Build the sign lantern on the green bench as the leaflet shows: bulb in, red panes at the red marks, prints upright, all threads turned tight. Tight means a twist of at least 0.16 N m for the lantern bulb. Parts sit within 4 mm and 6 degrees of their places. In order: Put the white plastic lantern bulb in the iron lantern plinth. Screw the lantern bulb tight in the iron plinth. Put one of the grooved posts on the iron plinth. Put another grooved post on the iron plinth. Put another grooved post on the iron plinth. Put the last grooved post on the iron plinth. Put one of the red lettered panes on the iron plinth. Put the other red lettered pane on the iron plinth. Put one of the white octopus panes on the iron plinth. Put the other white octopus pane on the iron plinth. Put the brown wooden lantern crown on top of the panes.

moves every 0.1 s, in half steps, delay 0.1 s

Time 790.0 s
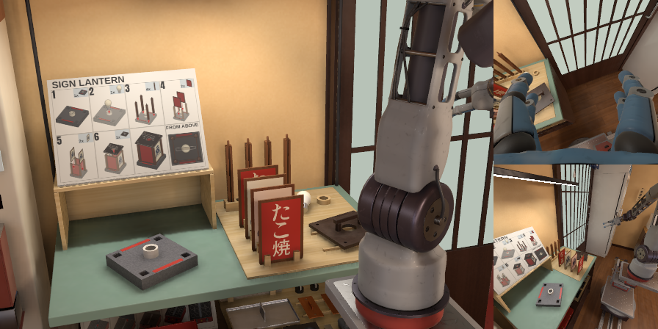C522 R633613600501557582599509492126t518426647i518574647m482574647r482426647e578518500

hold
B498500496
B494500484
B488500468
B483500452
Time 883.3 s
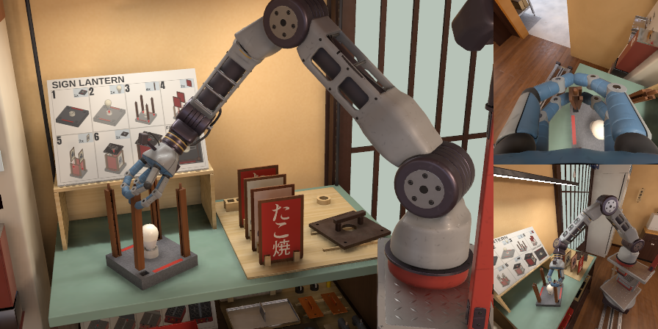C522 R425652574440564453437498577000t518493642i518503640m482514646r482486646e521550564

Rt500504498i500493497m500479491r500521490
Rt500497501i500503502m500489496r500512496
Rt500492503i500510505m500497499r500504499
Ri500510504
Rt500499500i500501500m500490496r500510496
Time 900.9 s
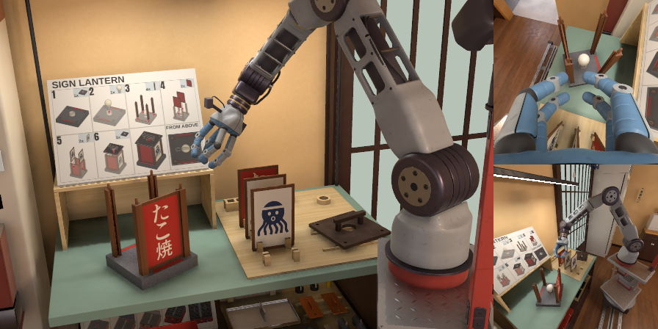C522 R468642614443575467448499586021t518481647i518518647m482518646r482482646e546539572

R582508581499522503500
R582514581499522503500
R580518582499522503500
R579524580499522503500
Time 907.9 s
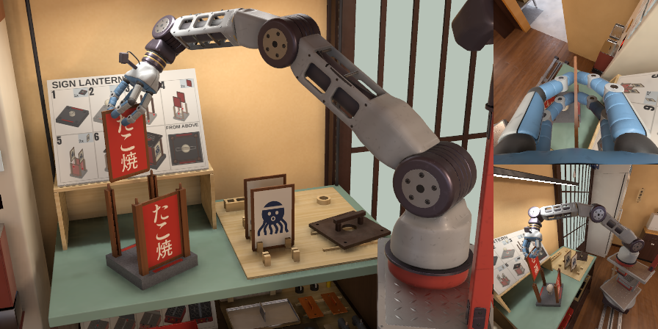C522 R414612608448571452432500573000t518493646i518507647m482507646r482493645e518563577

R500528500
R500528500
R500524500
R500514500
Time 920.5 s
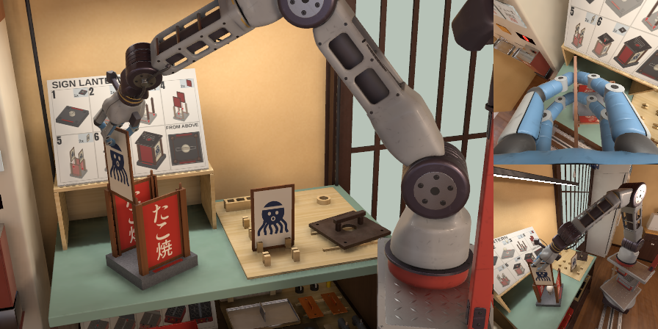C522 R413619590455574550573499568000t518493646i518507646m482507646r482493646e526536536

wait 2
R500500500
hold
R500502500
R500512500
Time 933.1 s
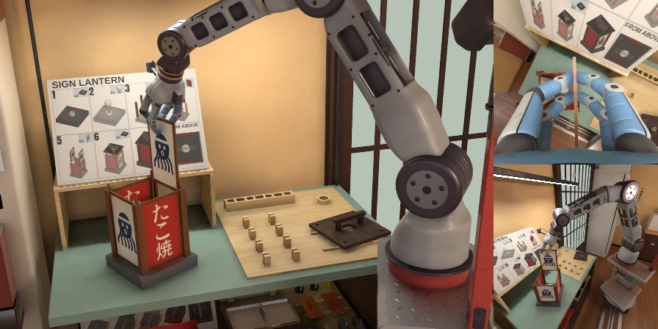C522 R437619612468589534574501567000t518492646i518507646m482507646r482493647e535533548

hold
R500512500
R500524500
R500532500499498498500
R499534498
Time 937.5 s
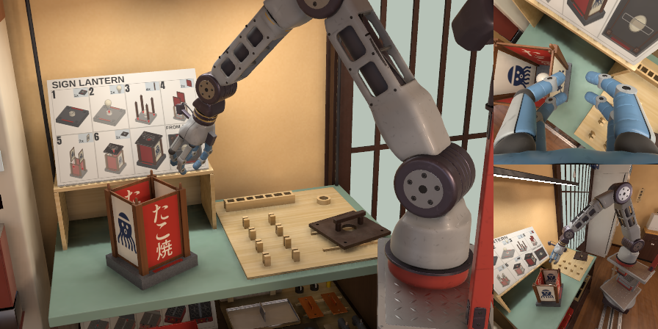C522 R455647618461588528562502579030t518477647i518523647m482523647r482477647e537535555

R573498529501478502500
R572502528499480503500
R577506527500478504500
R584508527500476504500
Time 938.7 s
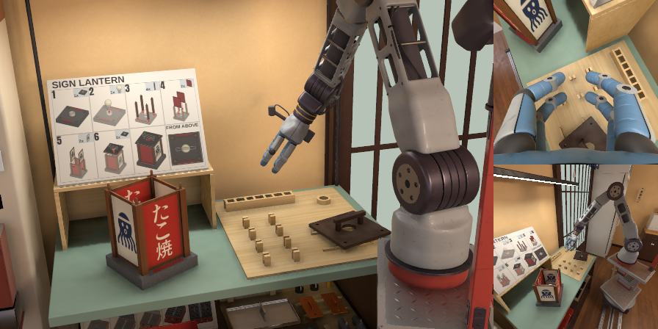C522 R512656635445583504512504599030t518477647i518523647m482523647r482477647e566532572

R607542519501468502500
R608544517501470502500
R605546516500470504500
R606550513500470504500
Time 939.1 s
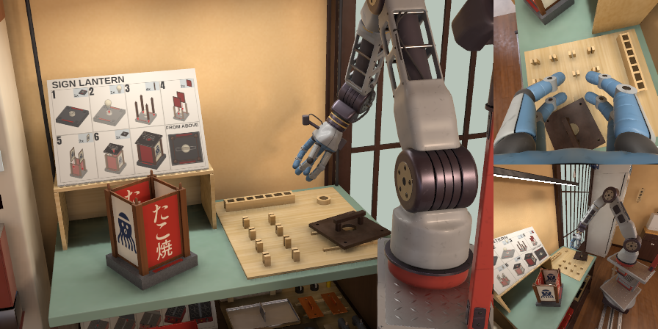C522 R534665638443582492490503599030t518477647i518523647m482523647r482477647e576538584

R603552513500470504500
R602554511499470503500
R601558509499470503500
R599558506502470503500
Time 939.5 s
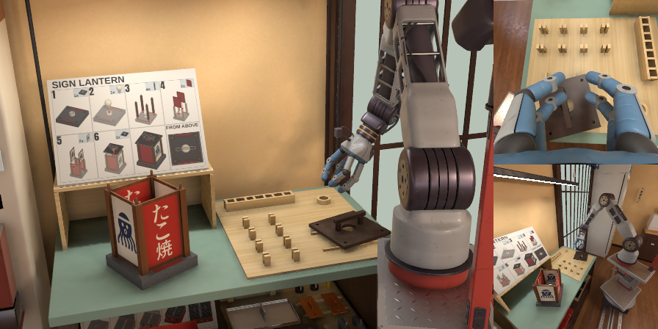C522 R553674640443580481471502596030t518477647i518523647m482523647r482477647e587548596

R590558504502474503500
R576554504501476502500
R545544500500484500500
R517530496500492500500
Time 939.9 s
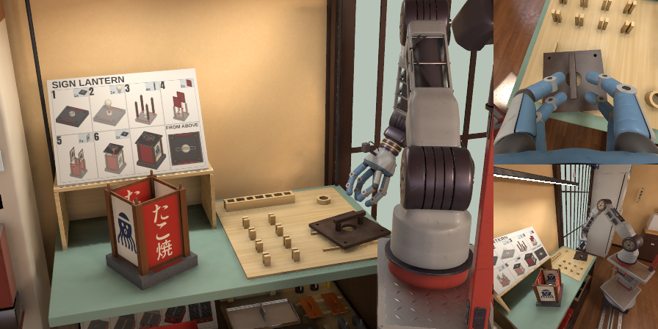C522 R573687641446578470452500588030t518477647i518523647m482523647r482477647e598560605

R501516497
R500508500
hold
hold
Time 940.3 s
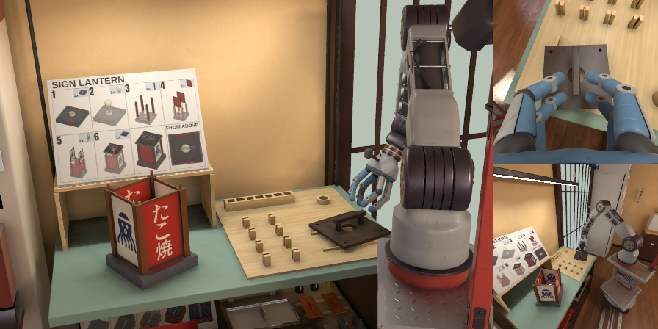C522 R574690641446578469450500587030t518477647i518523647m482523647r482477647e599563607

hold
R492520498
R484542494t500503500i500498500m500498500r500502500
R480552491t500506500i500495500m500495500r500505500
R485544491t500506500i500495500r500505500
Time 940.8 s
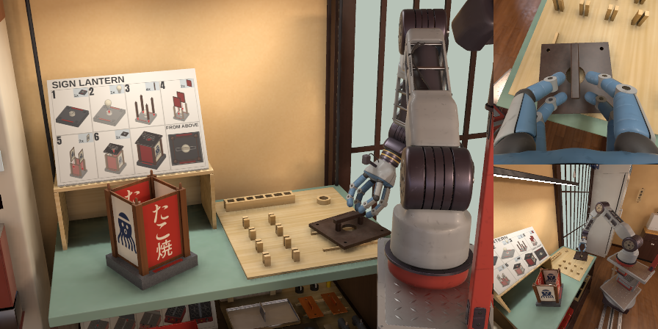C522 R572695640446578469450500587028t518478647i518522647m482522647r482478647e599566609

R490528495t500506500i500495500m500495500r500505500
Rt500506500i500495500m500495500r500505500
Rt500506500i500495500m500495500r500505500
R500500500t500500499i500494500m500495500r500505500
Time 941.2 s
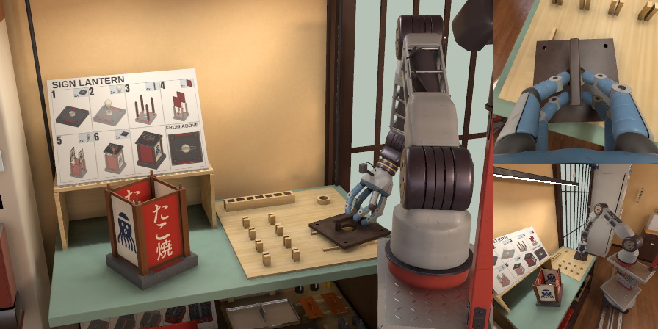C522 R570700639446578469450500587016t518485647i518517647m482517647r482483647e598569611

Rt500499499i500499500m500498500r500505500
Rm500500499r500505500
Rt500507498i500491497m500492497r500507497
Rt500517493i500477489m500478490r500520489
Rt500524488i500466481m500467482r500531481
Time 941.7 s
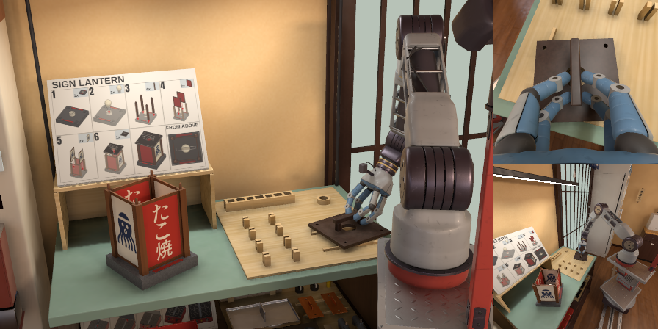C522 R570700639446578469450500587013t518486647i518515647m482514647r482487647e598569611

Rt500525487i500464479m500465480r500533480
R500500500i500465479m500466480
hold
R500498500
R497486499
R489470498
R468452494500498500500
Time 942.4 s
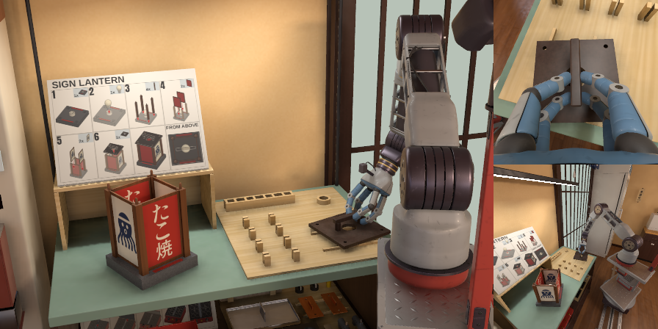C522 R570699639446578469450500587009t518488646i518513646m482512646r482489646e597569611

R447440491
R429432486498496501500
R421428484498494501500
R415428483
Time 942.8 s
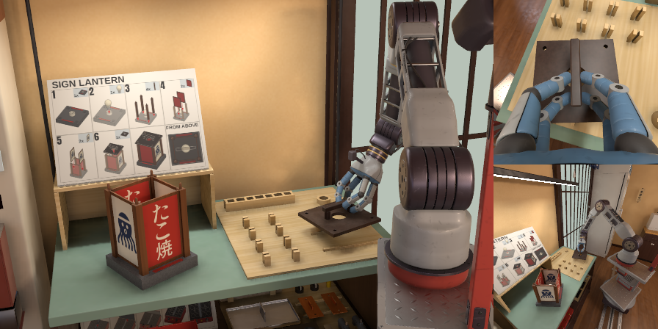C522 R562690637447578468449500586009t518488646i518513646m482512646r482489646e590560606

R413430482501496502500
R412432480501496502500
R410436481498496501500
R409438480498496501500
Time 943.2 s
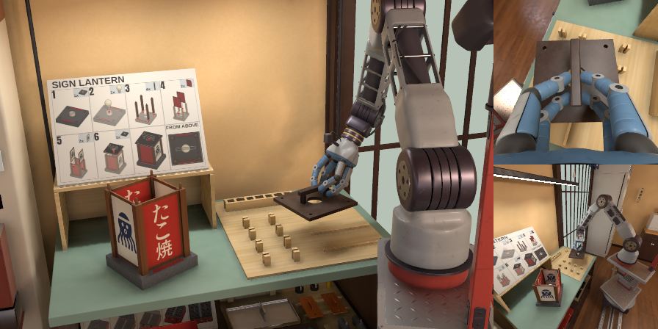C522 R542674633448578467446500584009t518488646i518513646m482512646r482489646e579549597

R408440478498494501500
R408440478
R406444479501496502500
R405446477501496502500
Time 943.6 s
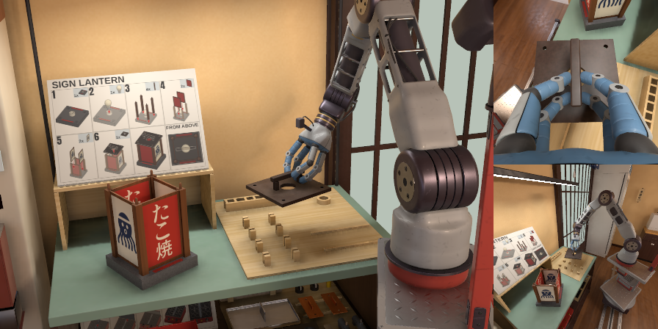C522 R523661629449578464443501582009t518488646i518513646m482512646r482489646e570543589

R402448477500494500500
R402452477
R401454475498496501500
R400456473499496503500
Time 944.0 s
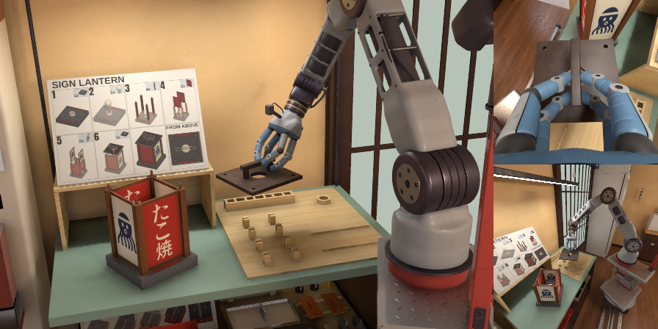C522 R506652624451579463441500580009t518488646i518513646m482512646r482489646e561539581

R398458475499496503500
R397462473501496502500
R397468473500496500500
R396470471498496501500r500532482
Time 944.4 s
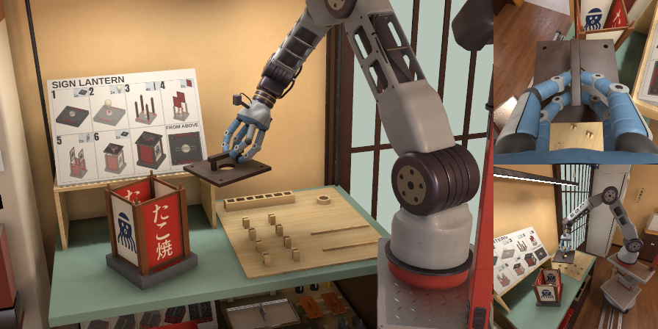C522 R482642618452579462438500579009t518488646i518513646m482512646r482489646e552538576

R396474471498496501500
R395478470501496502500
R395484470501496502500
R394490468499496503500
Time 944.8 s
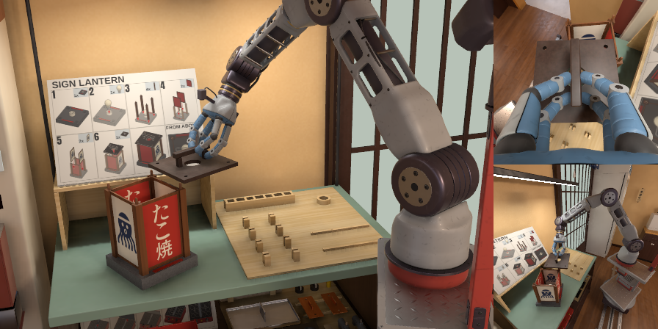C522 R461637612453579460435500576009t518488646i518513646m482512646r482489646e542541573

R395496470498496501500
R405504470
R422510474501498502500
R452516483
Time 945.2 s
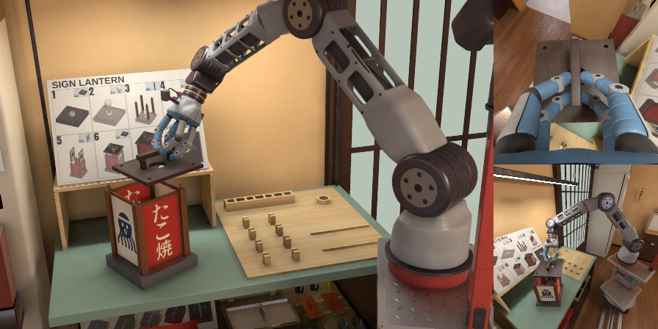C522 R439636606454579458433501575009t518488646i518513646m482512646r482489646e531548572

R477520493
R494514499
hold
R503500501
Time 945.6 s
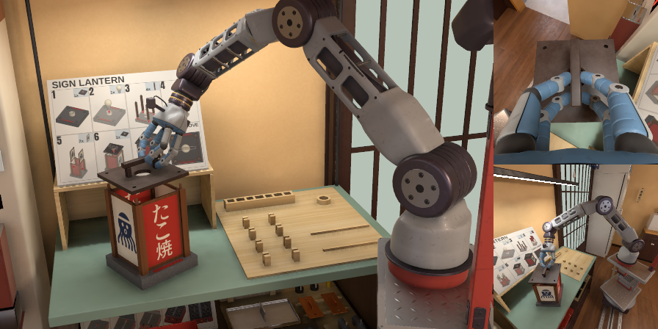C522 R433640603454579459433500574009t518488646i518513646m482512646r482489646e526551572

hold
hold
hold
R501510502498498501500
R501520502497498502500
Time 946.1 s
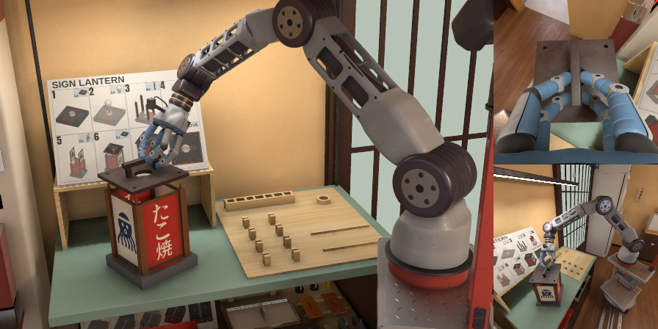C522 R433640603454579459433500574009t518488646i518513646m482512646r482489646e526551572

R501522502
R500514500
R500516500
R500518500
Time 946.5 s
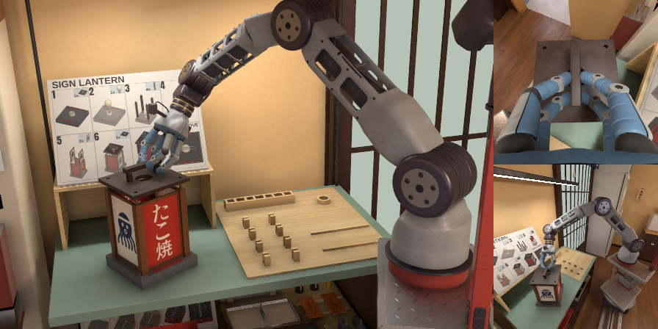C522 R433643603454578457432500574009t518488646i518513646m482512646r482489646e525553574

R500518500
R500516500
R500510500
R500504500
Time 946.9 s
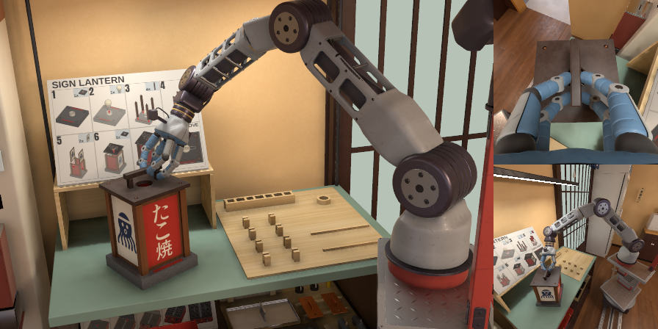C522 R433647603454578457432500574009t518488646i518513646m482512646r482489646e524555574

R500502500t500525486r500531482
hold
hold
hold
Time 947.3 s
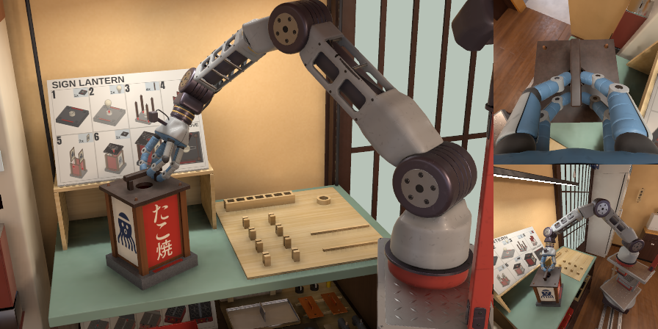C522 R433648603454578457432500574010t518487646i518514647m482512646r482488646e524555575

Rt500513494i500481492m500482492r500517493
Rt500499500i500499500m500499500r500501500
Ri500501500m500501500r500499500
hold
Rt500500499i500500499m500500499r500500499
Ri500500499m500500499r500500499
Rt500496500i500503500m500503500r500496500
Rt500496500i500504500m500504500r500496500
Rt500497500i500503500m500503500r500497500
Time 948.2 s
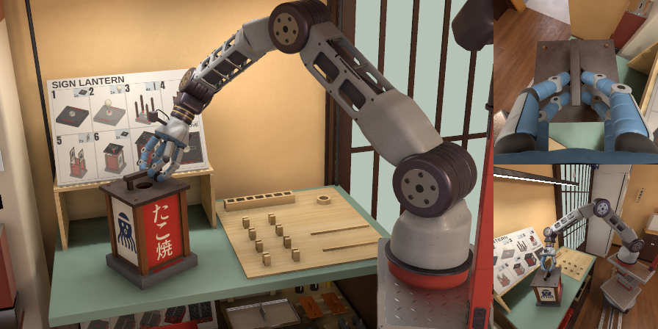C522 R433648603454577457432500574016t518484646i518516647m482515646r482485646e524555575

Rm500502500r500498500
hold
Rr500499500
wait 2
R506480506t500496500i500504500m500505500r500495500
R513456513t500497500i500502500m500503500r500497500
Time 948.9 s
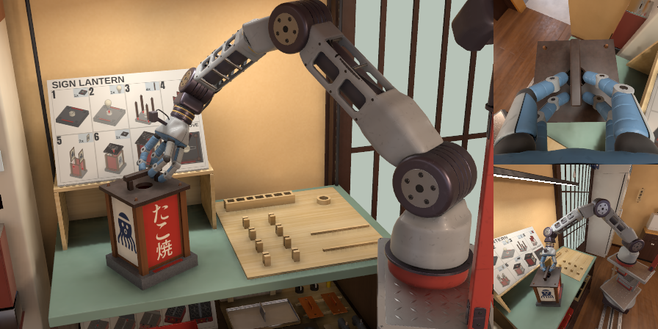C522 R433648603453577457432500574022t518481646i518519647m482518646r482482646e524555575

R523432521t500495500i500505500m500506500r500494500
R527420523t500493500i500507500m500507500r500493500
R529406527t500490500i500510500m500510500r500490500
R530402528t500491500i500509500m500509500r500491500
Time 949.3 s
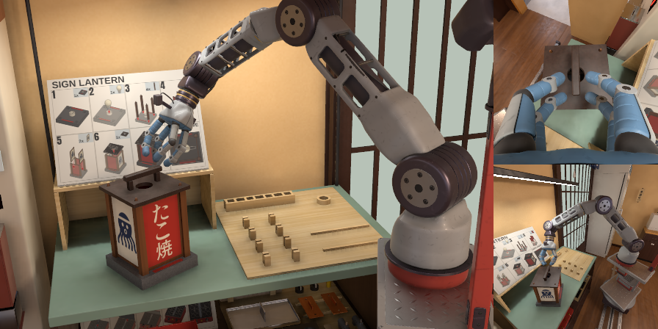C522 R436638606453577457432500574030t518477646i518523647m482523646r482477646e529550574

R530402528
R529408527
R523428521
R517450515
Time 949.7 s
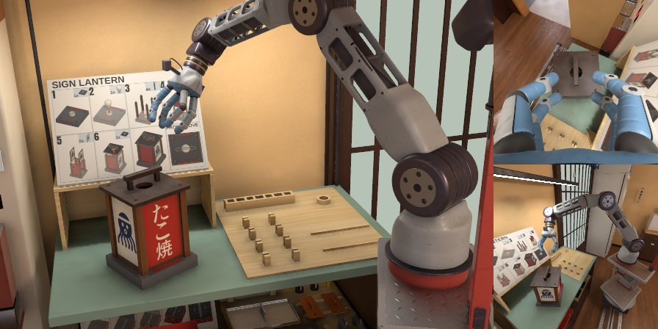C522 R443616613453578457433500574050t518467646i518533647m482533646r482467646e535545573

R509474506
hold
hold
hold
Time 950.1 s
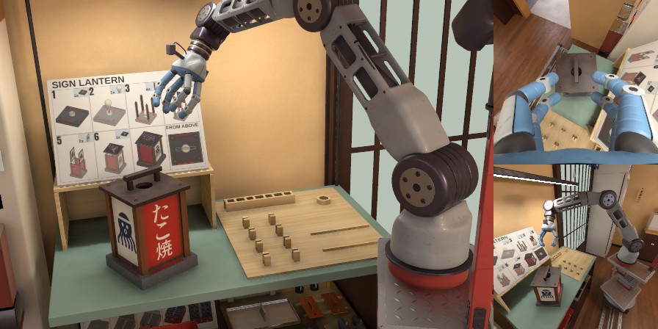C522 R445609615453577457432500574050t518467646i518533647m482533646r482467646e537544573

hold
hold
hold
hold
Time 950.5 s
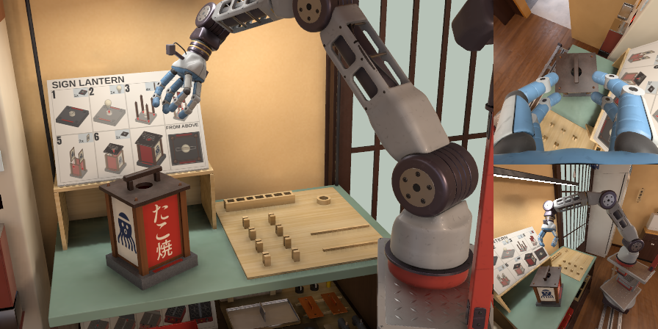C522 R445609615453577457432500574050t518467646i518533647m482533646r482467646e537544573

hold
hold
hold
hold
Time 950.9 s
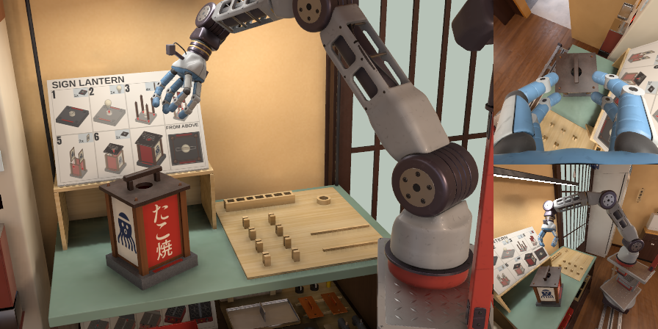C522 R445609615453577457432500574050t518467646i518533647m482533646r482467646e537544573

done
